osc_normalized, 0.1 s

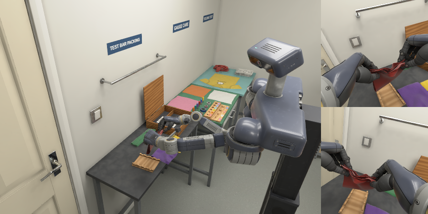R 577 -109 1045, 44 45 -78, 88 -3 47, 0, tips 13 36 125, 20 50 126, 4 51 126, -13 47 121, -28 49 109. L 582 -10 1043, 39 -49 -78, -88 3 -47, 0, tips 16 -37 126, 23 -51 126, 4 -53 127, -13 -47 122, -28 -49 109. Base. Camera 54 896 1831, 41 -78 -48, -88 -47 1

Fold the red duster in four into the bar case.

[0.001, -0.002, -0.001, 0.000, 0.000, 0.000, 1.00, 0.000, 0.000, 0.000, 0.000, 0.000, 0.000, 0.000, 0.000, 0.000, 0.000, 0.000, 0.000, 0.000, 0.000, 0.000, 0.000, -0.004, 0.000, 0.000, 0.000, 0.000, 1.00, 0.000, 0.000, 0.000, 0.000, 0.000, 0.000, 0.000, 0.000, 0.000, 0.000, 0.000, 0.000, 0.000, 0.000, 0.000, 0.013, -0.168, 0.000]
